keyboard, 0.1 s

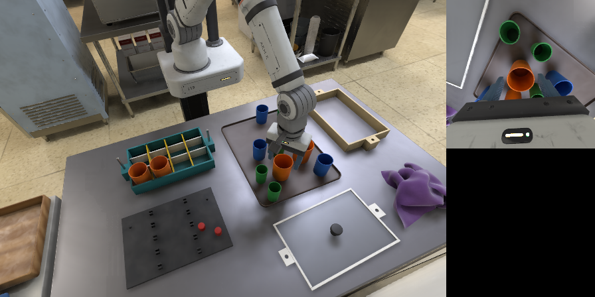R 147 566 422, 0 100 0, -85 0 52, 73. Base. Camera 649, -5 76 65, 100 7 0

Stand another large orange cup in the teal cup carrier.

> f4
